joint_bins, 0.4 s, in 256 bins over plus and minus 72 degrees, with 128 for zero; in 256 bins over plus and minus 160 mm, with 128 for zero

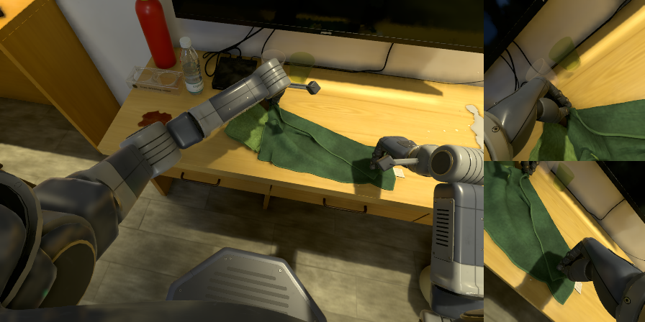R joints 73 27 -67 104 32 -76 -9, 480 -277 531, 0 0 -100, 98 21 0, 0, tips 12 50 122, 21 46 124, 3 51 126, -12 47 122, -27 49 109. L joints 3 55 -57 56 13 -61 48, 668 18 526, 9 0 -100, -100 0 -9, 0, tips 11 -41 124, 21 -50 126, 1 -50 126, -13 -47 121, -28 -49 109. Torso joints 259. Camera 99 12 1104, 49 10 -87, 20 -98 0

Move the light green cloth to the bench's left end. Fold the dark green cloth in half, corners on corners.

123 134 132 128 131 124 132 0 126 117 136 129 137 133 128 132 130 128 131 128 128 131 128 128 128 128 128 128 128 128 0 128 128 128 128 128 128 128 128 128 128 128 128 128 128 128 128
